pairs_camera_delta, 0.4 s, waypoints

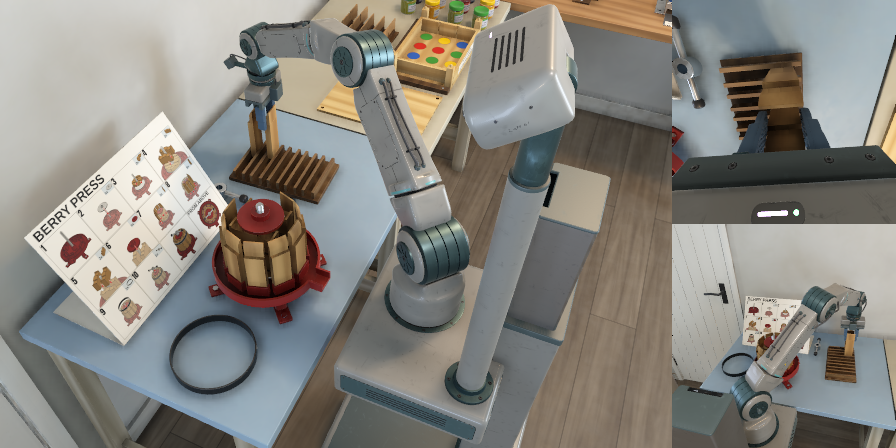R -176 -264 1627, 0 68 73, 36 -68 63, 39. Base. Camera 1146, 0 -68 -73

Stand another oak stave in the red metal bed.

position x=+0 y=-11 z=-85 rotation rx=+0.7 ry=+8.8 rz=+8.6 grip=-10 | base forward=+0 left=+0 turn_left=+0.0
